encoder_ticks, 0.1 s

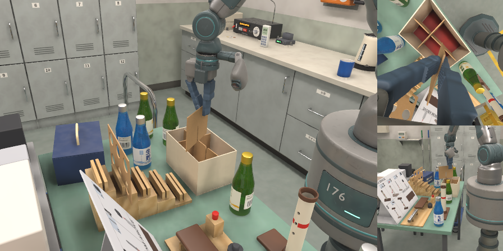R joints 56 27 115 0 37 -81, 304 -399 244, 0 0 -100, -43 90 0, 2. Torso joints 240. Base. Camera 840 244 628, -53 -71 -46, -81 58 3
2680,2360,3358,2045,2473,1131,2,240,0,0,2048

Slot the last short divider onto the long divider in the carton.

2705,2349,3394,2042,2447,1199,0,240,0,0,2048
